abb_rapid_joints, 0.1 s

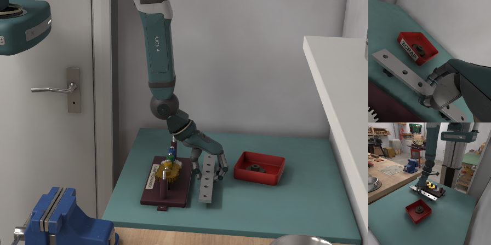R joints -2 80 94 -33 3, 595 36 30, 3 3 -100, 100 -1 3, 27, tips 15 25 124, 22 66 126, 4 67 125. Torso joints 936. Camera 639 -1455 775, -7 93 -37, 100 9 3
MoveAbsJ [-2.0,79.8,94.2,-32.7,3.2], vmax, fine, tool0;
g_MoveTo 26.8;
Set_thumb [15.0,25.1,124.2];
Set_index [21.6,66.4,125.7];
Set_middle [3.8,67.2,125.2];
Set_torso [935.9];

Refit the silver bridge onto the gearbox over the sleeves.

MoveAbsJ [-2.0,77.0,96.8,-32.6,3.2], vmax, fine, tool0;
g_MoveTo 11.7;
Set_thumb [16.2,43.7,119.2];
Set_index [20.9,53.9,122.3];
Set_middle [4.0,60.6,123.2];
